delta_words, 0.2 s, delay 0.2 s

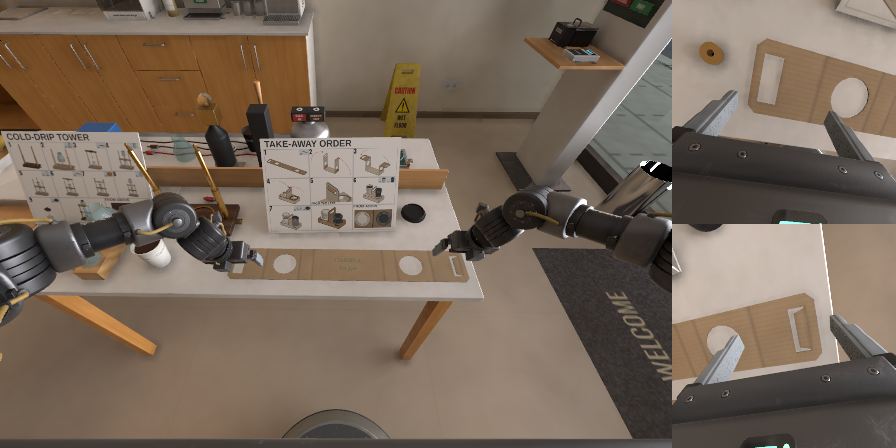R 348 674 458, -5 95 31, 100 6 -1, 110. L -274 675 427, 6 95 31, 100 -6 -2, 110. Base. Head 0 50. Camera 735, 0 77 64, 100 0 0

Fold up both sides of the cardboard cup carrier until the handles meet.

R left 2 down 18 L right 1 down 16 away 1 B500500500 E501500
